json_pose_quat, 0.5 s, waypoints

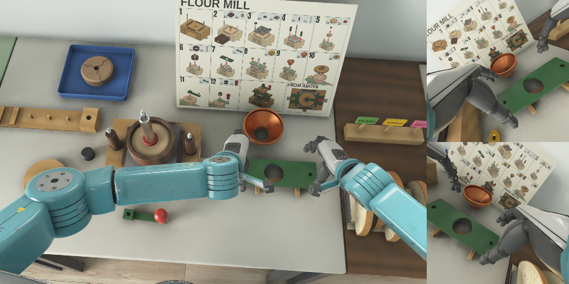R 455 -351 70, 0 21 -98, 100 1 0, 88, tips 15 -5 125, 23 98 126, 6 98 125. L 455 -187 71, 0 -21 -98, -100 0 0, 96, tips 15 13 123, 24 -106 124, 6 -107 125. Base. Camera 119 -123 918, 42 1 -91, 6 -100 2
{"right": {"position": [0.455, -0.351, 0.070], "rotation": [0.075, -0.700, -0.707, -0.072], "gripper": 0.088, "thumb": [0.015, -0.005, 0.125], "index": [0.023, 0.098, 0.126], "middle": [0.006, 0.098, 0.125]}, "left": {"position": [0.455, -0.187, 0.071], "rotation": [0.072, 0.705, -0.702, 0.074], "gripper": 0.096, "thumb": [0.015, 0.013, 0.123], "index": [0.024, -0.106, 0.124], "middle": [0.006, -0.107, 0.125]}, "base": [0.000, 0.000, 0.000]}

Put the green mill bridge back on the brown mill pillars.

{"right": {"position": [0.455, -0.350, 0.042], "gripper": 0.087, "thumb": [0.015, -0.004, 0.125], "index": [0.023, 0.097, 0.126], "middle": [0.006, 0.097, 0.125]}, "left": {"position": [0.455, -0.189, 0.042], "rotation": [0.074, 0.706, -0.700, 0.075], "gripper": 0.089, "thumb": [0.015, 0.004, 0.124], "index": [0.024, -0.096, 0.125], "middle": [0.006, -0.099, 0.125]}}
